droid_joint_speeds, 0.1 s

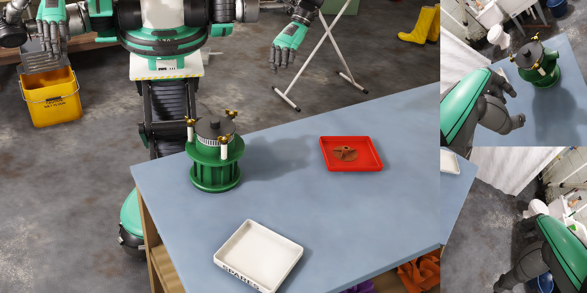R joints 80 73 -24 127 -92 110 -135, 362 -283 1241, 1 -1 -100, 100 0 1, 96, tips 15 -12 123, 21 106 124, 4 106 125, -13 107 122, -28 104 102. L joints 113 89 -83 109 116 -81 -28, 408 340 1155, 0 0 -100, -62 78 0, 20, tips 15 -23 124, 15 -71 125, 6 -44 74, -10 -40 66, -22 -39 59. Torso joints 282. Base. Camera 1574 -8 1782, -78 11 -61, 13 99 1

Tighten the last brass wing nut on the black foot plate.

done
